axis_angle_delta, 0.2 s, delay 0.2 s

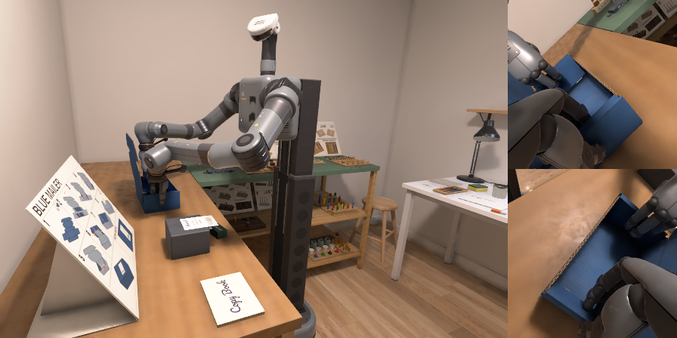R 506 -186 71, 5 -46 -89, -8 88 -46, 12, tips 16 28 123, 24 56 123, 6 58 122, -14 43 56. L 483 26 43, 3 0 -100, 2 100 0, 7, tips 19 -37 123, 25 -61 124, 6 -59 122, -14 -43 55. Base. Camera 552 1111 452, -37 -89 -25, -93 38 4

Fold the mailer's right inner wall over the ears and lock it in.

right position: 0.2 0.4 -0.9; rotation: 0.55 0.81 0.20 0.7; gripper: 0.0; thumb: 0.2 1.8 -0.5; index: 0.0 -0.1 0.0; middle: 0.0 0.0 0.1; ring: 0.0 0.0 0.0
left position: -0.2 0.3 -1.9; rotation: 0.10 0.99 0.06 2.0; gripper: 0.0; thumb: 0.1 -2.4 -1.0; index: -0.1 1.1 -0.4; middle: 0.0 0.6 -0.3; ring: 0.0 0.0 0.1
base: 0.0 0.0 0.0
